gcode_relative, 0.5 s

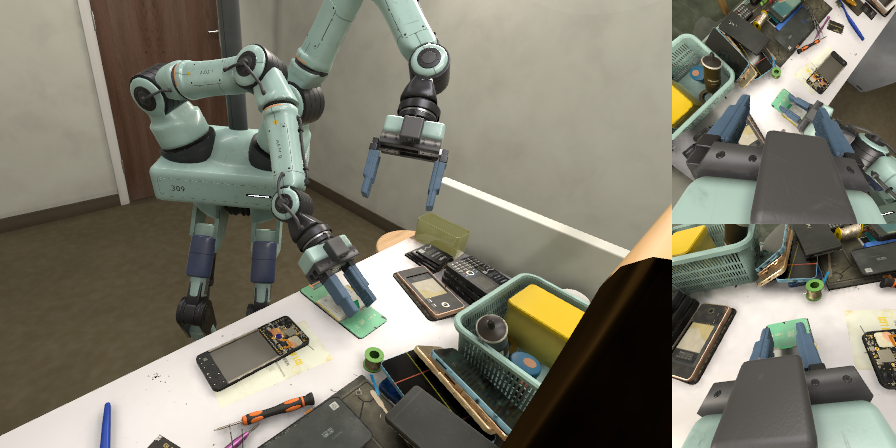R 412 350 27, 62 63 -47, 71 -71 0, 34. L 371 391 220, 62 -17 -76, -27 -96 0, 92. Camera 938 299 477, -87 0 -49, -5 100 8

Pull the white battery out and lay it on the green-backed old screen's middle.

T1 G91 G1 X-30.5 Y-30.6 Z66.7
